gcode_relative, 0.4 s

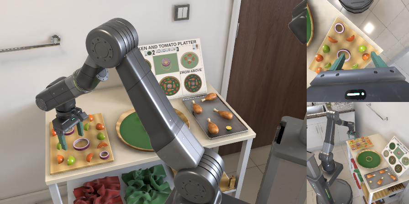R 585 -32 122, -1 0 -100, 0 100 0, 81. Base. Camera -109 560 866, 41 -72 -56, -87 -49 -1

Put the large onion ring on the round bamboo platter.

G91 G1 X30.0 Y-57.1 Z-44.4
